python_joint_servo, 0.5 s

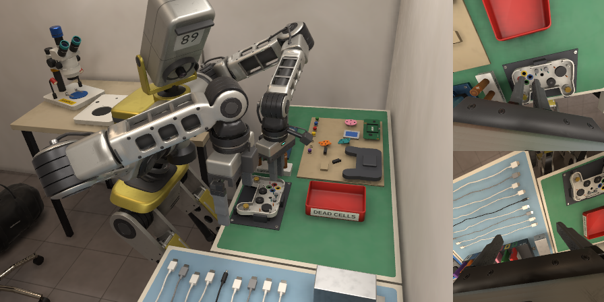R joints 158 60 -131 105 -56 103 -143, 354 -318 247, 0 0 -100, 0 100 0, 110. L joints 117 13 -105 109 -68 74 70, 336 -9 80, 0 0 -100, -34 -94 0, 17. Torso joints 278. Base. Camera 607 -848 738, -37 75 -54, 92 39 -9
right.servo_j([2.760, 1.044, -2.284, 1.829, -0.977, 1.805, -2.492])
right.gripper.move(0.110)
left.servo_j([2.034, 0.228, -1.832, 1.908, -1.184, 1.295, 1.225])
left.gripper.move(0.017)
torso.move(0.278)
base.move(0.000, 0.000, 0.000)

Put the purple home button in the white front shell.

right.servo_j([2.760, 1.045, -2.284, 1.830, -0.978, 1.805, -2.491])
left.servo_j([2.092, 0.650, -1.862, 2.081, -1.194, 1.409, 0.997])
left.gripper.move(0.022)
